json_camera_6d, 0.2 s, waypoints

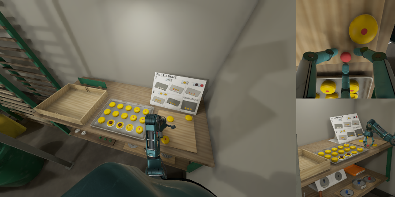R 74 246 729, 0 71 71, -74 48 -47, 44, tips 0 -30 152, 26 15 153, -26 15 152. Base. Head 47 45. Camera 1518, 0 -71 -71
{"arm": {"position": [0.074, 0.246, 0.729], "rotation": [0.669, 0.526, -0.525, -0.743, 0.476, -0.470], "gripper": 0.044, "thumb": [0.000, -0.030, 0.152], "index": [0.026, 0.015, 0.153], "middle": [-0.026, 0.015, 0.152]}, "base": [0.000, 0.000, 0.000], "head": [0.828, 0.787]}

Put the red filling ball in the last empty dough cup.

{"arm": {"position": [0.074, 0.246, 0.729], "rotation": [0.669, 0.527, -0.524, -0.743, 0.477, -0.469], "gripper": 0.041, "thumb": [0.000, -0.028, 0.152], "index": [0.023, 0.014, 0.153], "middle": [-0.024, 0.014, 0.152]}, "base": [0.000, 0.000, 0.000], "head": [0.828, 0.787]}
